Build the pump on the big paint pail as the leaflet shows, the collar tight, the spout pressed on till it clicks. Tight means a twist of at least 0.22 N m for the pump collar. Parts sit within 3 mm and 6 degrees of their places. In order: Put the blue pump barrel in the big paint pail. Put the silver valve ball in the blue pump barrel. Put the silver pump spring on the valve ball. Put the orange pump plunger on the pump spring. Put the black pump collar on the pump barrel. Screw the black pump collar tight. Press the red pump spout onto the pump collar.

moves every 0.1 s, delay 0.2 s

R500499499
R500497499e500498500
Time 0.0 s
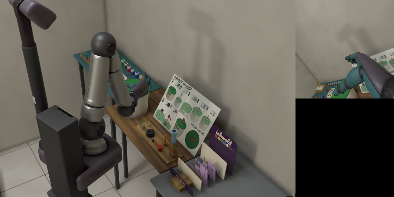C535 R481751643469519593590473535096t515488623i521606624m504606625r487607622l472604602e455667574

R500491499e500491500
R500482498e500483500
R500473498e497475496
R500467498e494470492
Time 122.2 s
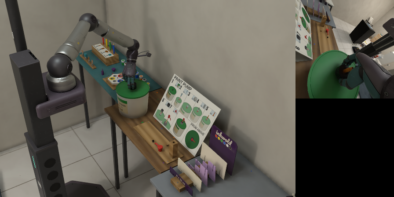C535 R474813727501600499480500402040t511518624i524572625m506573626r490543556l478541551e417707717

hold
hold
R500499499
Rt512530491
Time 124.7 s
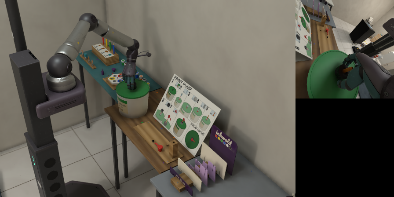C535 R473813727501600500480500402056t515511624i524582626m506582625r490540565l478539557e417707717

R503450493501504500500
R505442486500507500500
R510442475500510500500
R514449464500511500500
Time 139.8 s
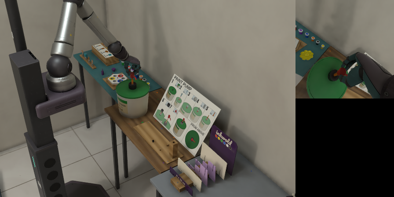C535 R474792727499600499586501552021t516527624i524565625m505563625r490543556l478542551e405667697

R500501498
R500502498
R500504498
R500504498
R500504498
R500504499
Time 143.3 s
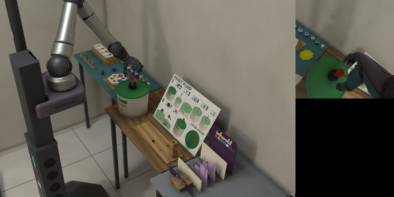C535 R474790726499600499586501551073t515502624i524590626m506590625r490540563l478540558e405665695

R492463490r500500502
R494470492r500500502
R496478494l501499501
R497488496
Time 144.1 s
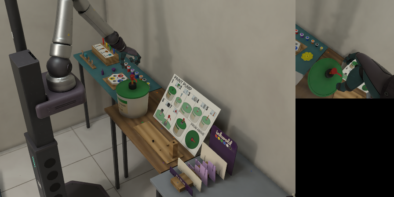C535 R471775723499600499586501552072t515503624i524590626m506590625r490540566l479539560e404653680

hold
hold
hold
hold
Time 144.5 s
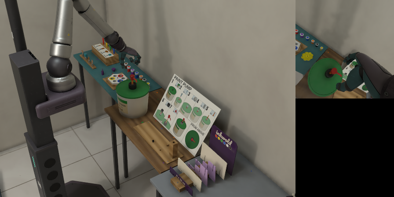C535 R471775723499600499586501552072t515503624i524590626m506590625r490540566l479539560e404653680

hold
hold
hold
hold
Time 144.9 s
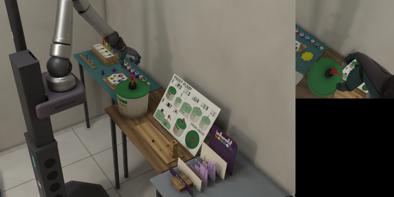C535 R471775723499600499586501552072t515503624i524590626m506590625r490540566l479539560e404653680

done
